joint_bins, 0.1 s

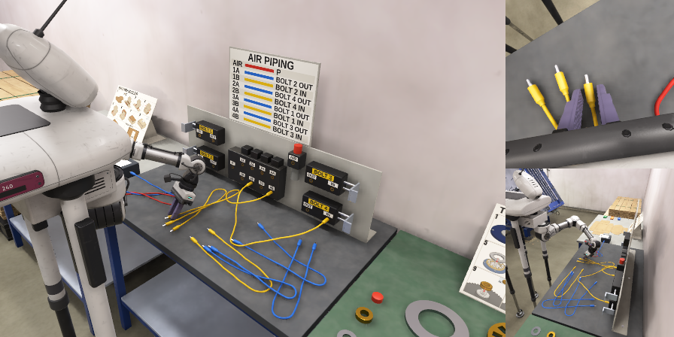R joints -68 97 106 110 -103 -101 158, 583 155 865, -48 15 -86, 30 95 0, 22. Torso joints 649. Base. Camera -150 -853 1705, 69 57 -46, 65 -76 4

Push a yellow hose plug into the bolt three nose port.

128 128 128 129 128 128 128 1 128 128 128 128
